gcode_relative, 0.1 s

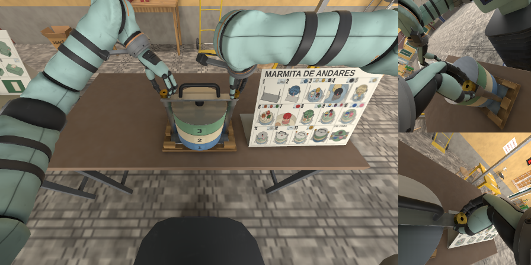R 528 -114 234, 0 -1 -100, 83 -56 0, 25, tips 12 20 105, 18 58 105, 3 57 105. L 527 111 235, -1 0 -100, 40 92 0, 24, tips 12 -21 105, 18 -58 105, 3 -57 105. Base. Head 0 43. Camera 183 0 505, 57 0 -82, 0 -100 0

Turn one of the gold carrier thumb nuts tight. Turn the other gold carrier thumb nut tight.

T1 G91 G1 X0.0 Y0.0 Z0.0 A0.0 B0.3 C8.3 S26.5
T1 M100 (thumb) 0.4 -1.4 0.1
T1 M100 (index) 0.4 1.3 0.1
T1 M100 (middle) 0.0 1.0 0.0
T2 G91 G1 X0.5 Y-0.1 Z-0.3 A0.3 B0.0 C10.0 S25.2
T2 M100 (thumb) 0.1 0.9 0.5
T2 M100 (index) -0.3 -1.2 0.1
